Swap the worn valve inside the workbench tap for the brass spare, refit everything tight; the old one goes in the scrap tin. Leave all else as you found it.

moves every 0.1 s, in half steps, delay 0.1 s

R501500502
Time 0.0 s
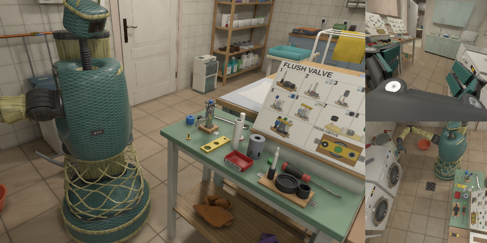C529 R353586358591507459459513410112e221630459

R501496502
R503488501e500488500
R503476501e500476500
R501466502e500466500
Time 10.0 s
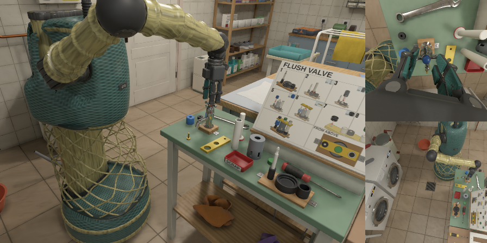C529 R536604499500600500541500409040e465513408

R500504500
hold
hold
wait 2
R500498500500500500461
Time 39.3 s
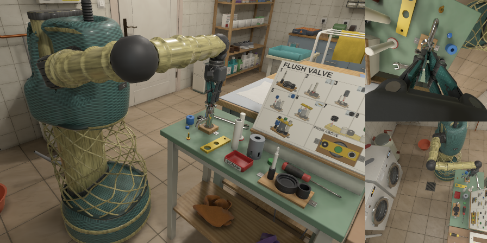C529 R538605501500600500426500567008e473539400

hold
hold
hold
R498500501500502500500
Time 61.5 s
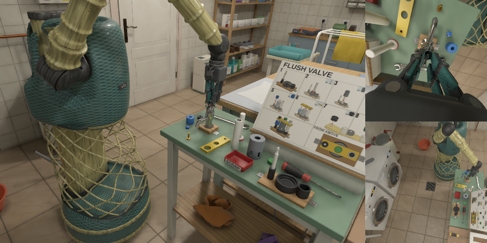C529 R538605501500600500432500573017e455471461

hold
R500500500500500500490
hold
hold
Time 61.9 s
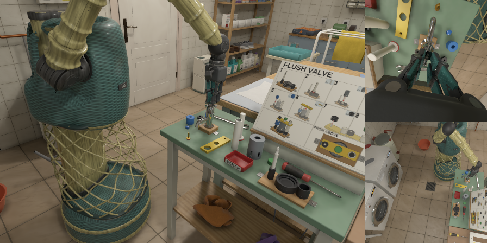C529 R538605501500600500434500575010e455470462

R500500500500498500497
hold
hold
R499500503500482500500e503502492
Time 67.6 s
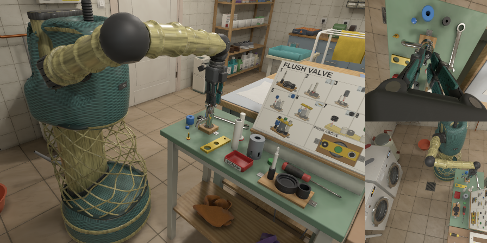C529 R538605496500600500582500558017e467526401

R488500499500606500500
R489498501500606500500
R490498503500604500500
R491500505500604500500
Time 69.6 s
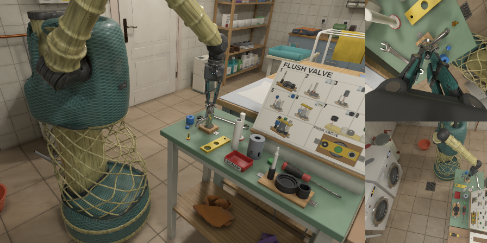C529 R537605502500600501404500528017e457475448

R507500496500576500500
R504500498499532498500
hold
hold
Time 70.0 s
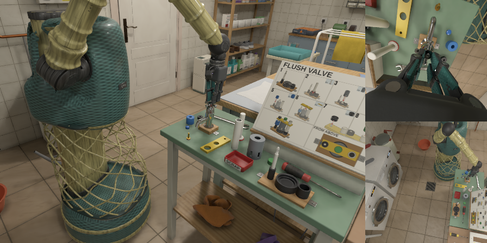C529 R538605501500600500433500574017e455470461

R499498503500498500490
hold
hold
R500500500500500500497
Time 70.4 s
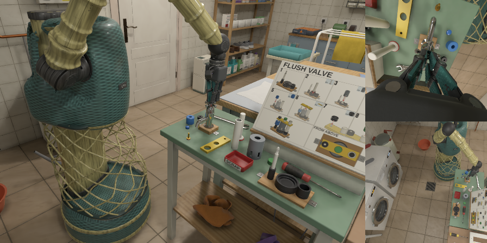C529 R538605501500600500433500574008e455470461

hold
hold
R498500501500482500500
R496500505500458500500
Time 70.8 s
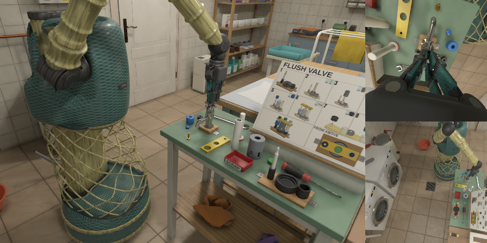C529 R538605501500600500433500574008e455470461

R491500505500428500500
R489500506501402502500
R488500504501392502500
R488500502501390502500
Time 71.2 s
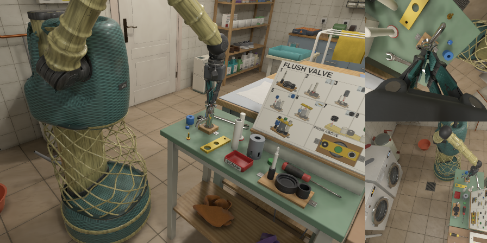C529 R537605502500600500405500532008e457475450

R488500499500390500500
R489500497503390501500e509550423
R490500494503390501500e509552426
R492500493501390502500
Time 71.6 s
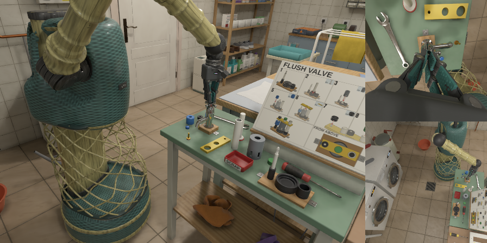C529 R534605502500600499412500452008e459485432

R495500491500390500500
R497500490500390500500
R500500491503390501500
R502500490501390502500
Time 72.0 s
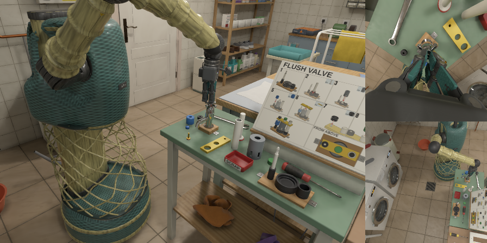C529 R533605500500600499476499403008e461496418

R504500491500392500500
R505500493500396500500
R508500494502396499500
R509500495502394499500
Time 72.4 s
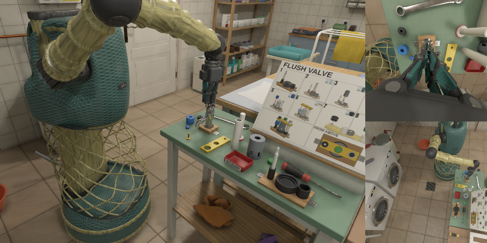C529 R533605497500600499554499416008e462508409

R510500497500394500500
R511500499500396500500
R512500501500396500500
R511500503500396500500
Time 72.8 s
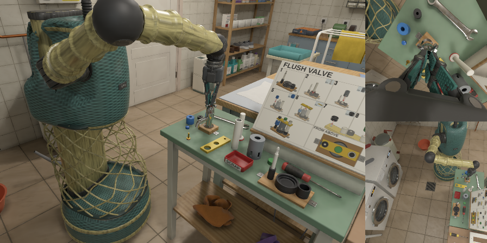C529 R535605496500600500598500479008e464518403

R510500506501396502500
R509500509503396501500
R507500510502394499500
R506500511502394499500
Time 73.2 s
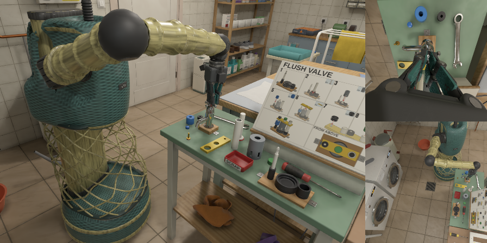C529 R537605496500600500589500546008e467526401

R505500513500396500500
R502500512500396500500
R500500513500396500500
R498500513500394500500e512534496
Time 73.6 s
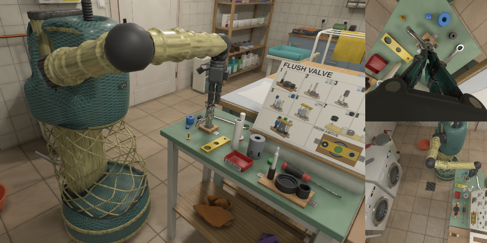C529 R539605498500600500520500598008e470533400

R496500513500394500500e512536496
R495500512501396502500
R493500508501406502500
R497496506500442500500
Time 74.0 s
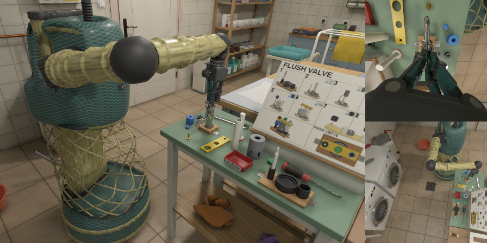C529 R539605500500600500445500583008e473540400

R497496504
R498496501
hold
R500500500
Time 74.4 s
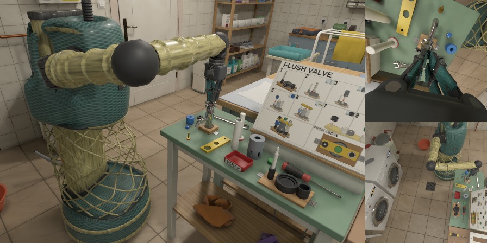C529 R538604501500600500425500567008e473541400

hold
R501500502500500500540
R500500500500500500540
R500500500500500500540
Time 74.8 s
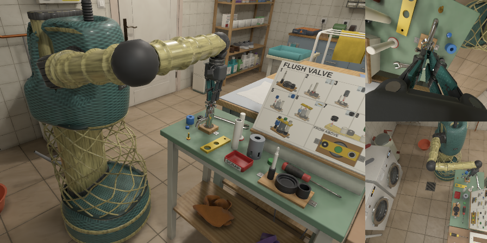C529 R538604501500600500426500567016e473541400

R500500500500500500540
R500500500500500500525
hold
R498498501500508500500
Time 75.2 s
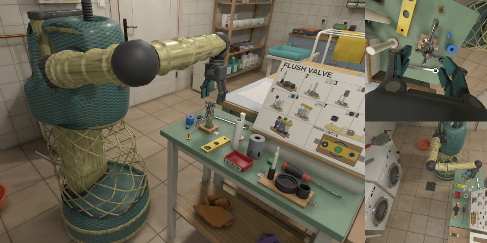C529 R538604501500600500426500567073e473541400

R498498496500534500500
R496498493500558500500
R495500491500570500500
R495504494500572500500
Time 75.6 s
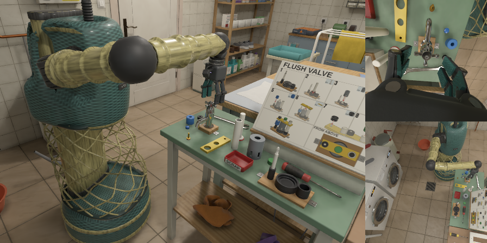C529 R537604500500600500449500586073e472539399

R494512497500572500500e494492497
R492518497500564500500
R495520498500538500500
R497518499
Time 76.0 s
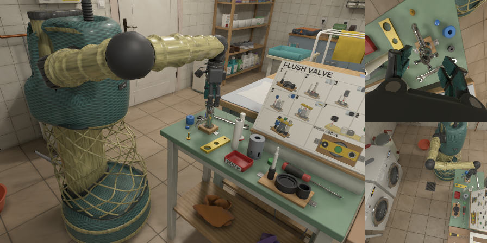C529 R536607499500600500496500600073e471537399

R500510500
hold
hold
R500500500500500500460
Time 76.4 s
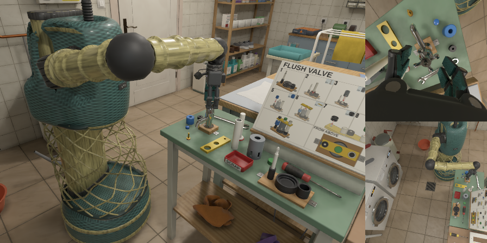C529 R536609499500600500498500600073e471537399

R501500502500500500460
R501500502500500500460
R498500501500500500460
R498500501500500500490
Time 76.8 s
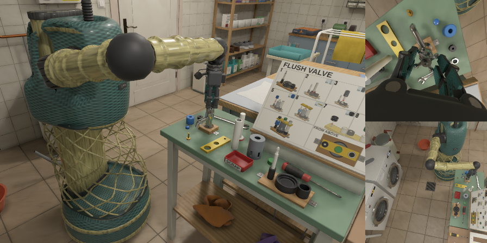C529 R536609499500600500498500600050e471537399

R498500501500500500490
R498500501500500500490
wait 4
R501480502
R503462501
R519462501500508500500
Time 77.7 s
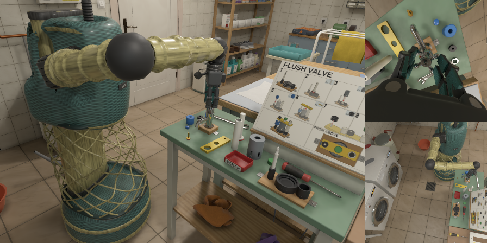C529 R536608499500600500498500600050e471537399

R539478502500516500500
R566504502500528500500
R584526501500540500500
R580556501500552500500
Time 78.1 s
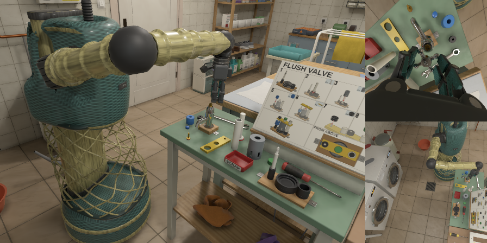C529 R544603499500600500510500600050e473534403

R566582502499558498500
R544604502499560498500
R525612500499558498500
R512602501501546497500
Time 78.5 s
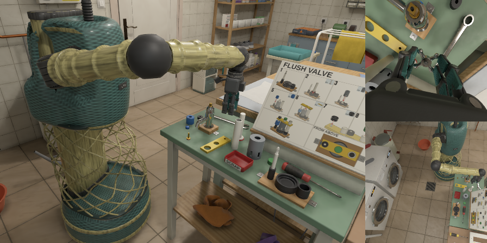C529 R559619499499600500549500587050e482541410

R504582500501530497500e511540499
R501560502499516498500e509534500
R498542501
R500522500
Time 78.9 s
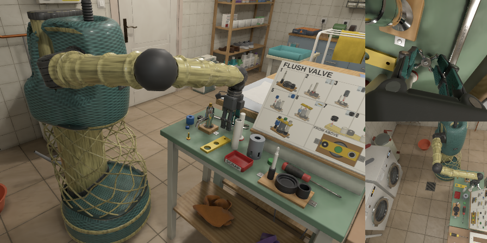C529 R561638499500600500569500572050e485549411

hold
hold
R500502500500500500515
hold
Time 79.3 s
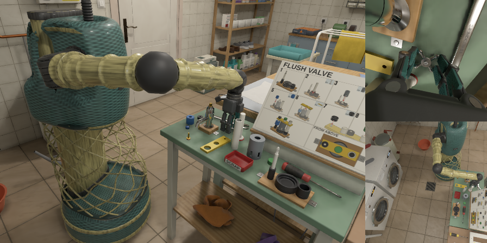C529 R561640499500600500569500572050e486550411

hold
hold
R498488501
R498468501
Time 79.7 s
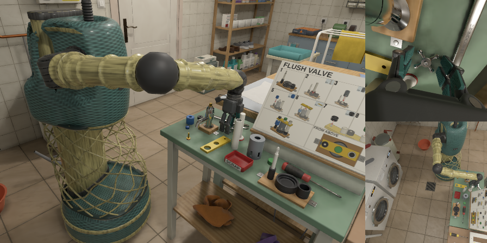C529 R561640499500600500569500572065e486551411

R498442501500518500500
R498416501500550500500
R496404502500578500500
R491408500500592500500
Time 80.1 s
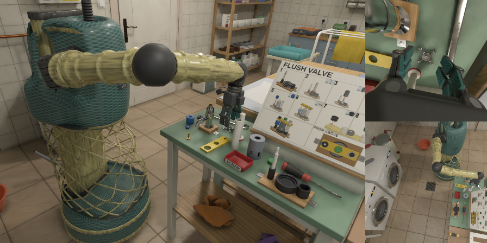C529 R560629499500600500581499559065e483543411

R487418500501596502500
R482422500501598502500
R470430500500600500500
R457440500498598501500
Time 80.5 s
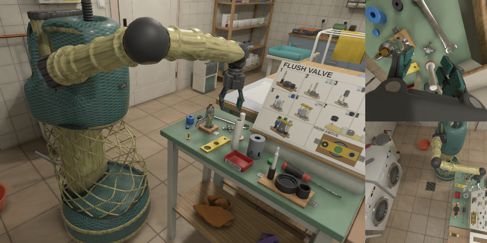C529 R558610499500600501600500492065e478528412

R441458499499596503500
R428482499501594502500
R425506499500582500500
R438526498500564500500
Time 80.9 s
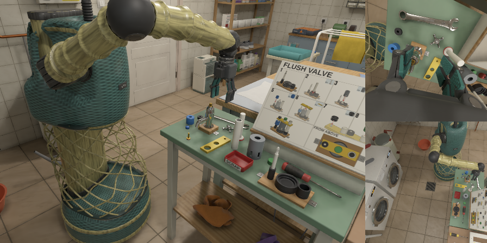C529 R545601499500600500569500427065e469514411

R462542500501542502500
R484554499499520503500
R497552499
R500540500
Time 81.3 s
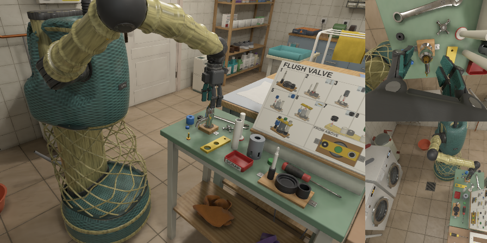C529 R536610499500600500541500409065e466511410

R498526501
hold
hold
R501498502
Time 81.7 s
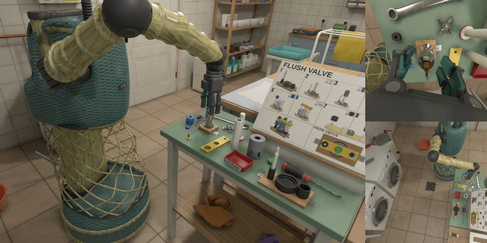C529 R536616499500600500540500409065e468513411

hold
hold
R500500500500500500460
R500500500500500500460
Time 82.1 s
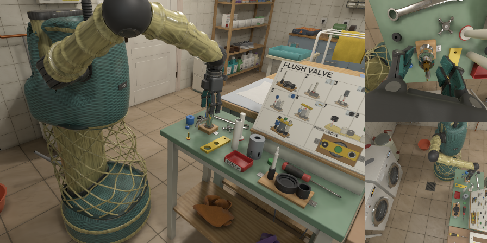C529 R536616499500600500541500409065e468513411

R500500500500500500460
R500500500500500500460
R498502501500500500490
R500500500500500500490
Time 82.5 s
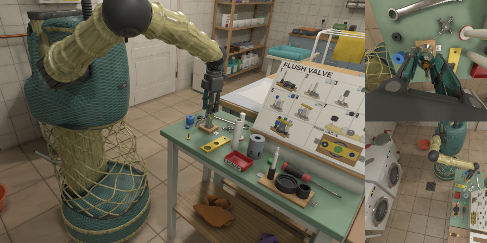C529 R536616499500600500541500409034e468513411

R500500500500500500490
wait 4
R500484500
R500466500
R501448502
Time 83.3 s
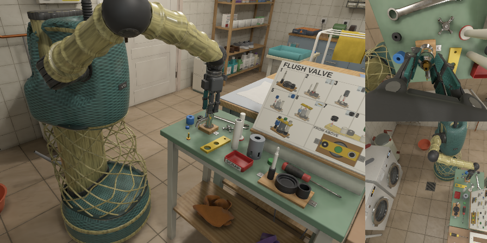C529 R536615499500600500541500409034e468513411

R496440502
R482446500
R469460496
R463484494
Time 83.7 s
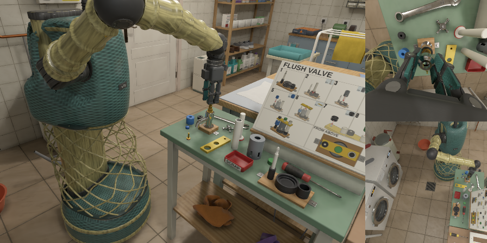C529 R534603499500600500541500409034e463507410

R464502496
R462508497
R461504495
R473500496
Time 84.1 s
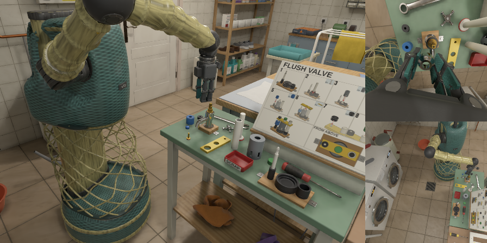C529 R527602498500600500541500409034e458505407

hold
hold
hold
R487492500
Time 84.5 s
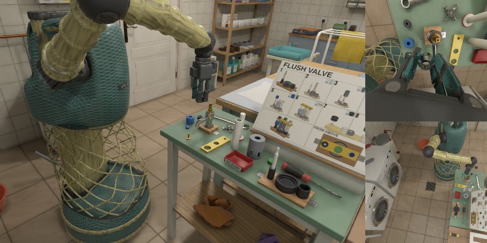C529 R523602497500600500541500409034e456505405

R471488497
R457502495e477502478
R444526493e480510474
R433558492
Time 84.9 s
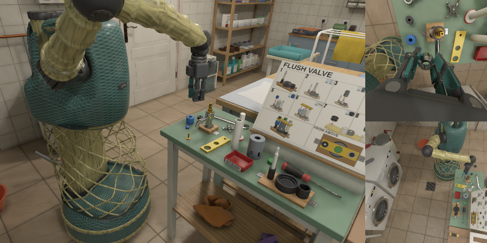C529 R518601496500600500541500409034e453504403

R427580490
R440602493
R460612496
R478604498
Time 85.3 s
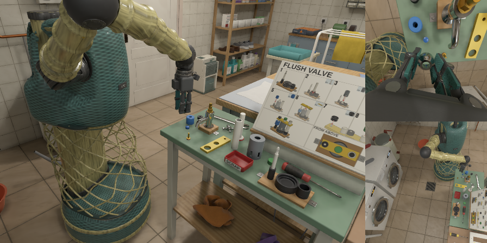C529 R504618494500600500541500409034e452508399

R490584498
R496560500
R498542501
R500520500
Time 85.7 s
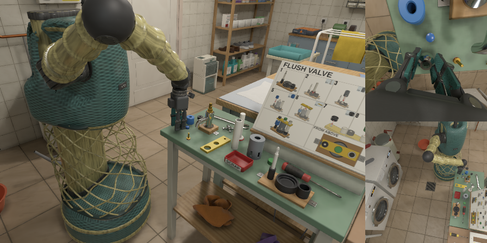C529 R501637494500600500541500409034e460516400

hold
hold
R501502502502500499515
hold
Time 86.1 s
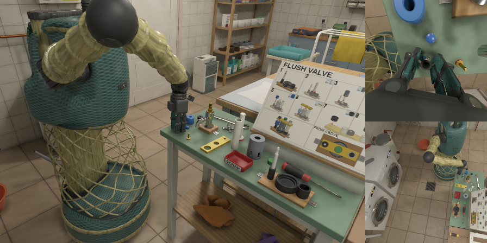C529 R501640494500600500540500409034e462517401

hold
hold
R498494501
R500474500e488492495
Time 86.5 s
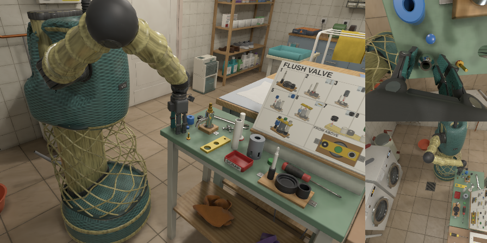C529 R501640494500600501540500409049e461518400

R504450503e479480495
R514440513498508496500e485472506
R528444528501516493500e496466522
R554462551504528482500e518464543
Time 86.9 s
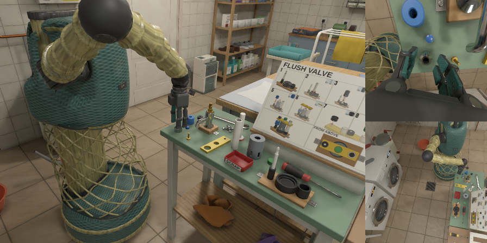C529 R502631495502600500538500408049e458514400

R577476570508538471500
R590488577511548469500
R596494572515552472500
R604496561515554485500
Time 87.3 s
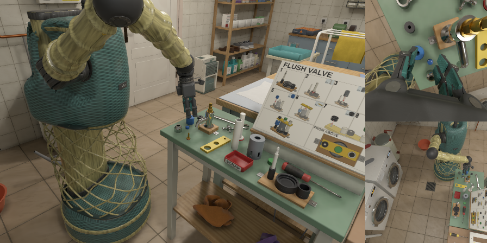C529 R517625509519598503512500401049e465506413

R610496546513556502500
R615498530508554520500e563544548
R616500519505550531500e566560545
R608508509504542529500
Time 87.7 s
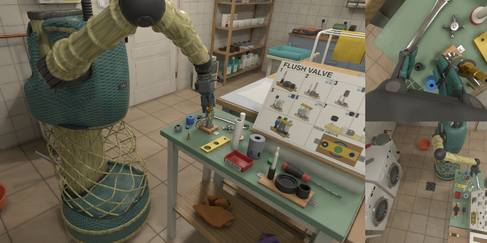C529 R540624519519598502471507405049e478510426

R594512507500534522500
R565522504498524513500
R539528502498514505500
R517520498500506500500
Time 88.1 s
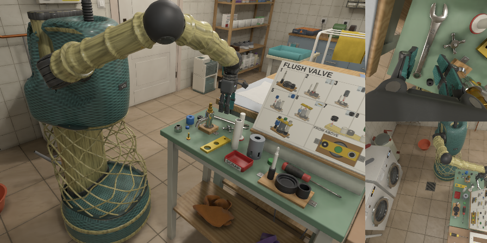C529 R560627521500600500446500416049e489522435

hold
hold
hold
R499522498499500498485
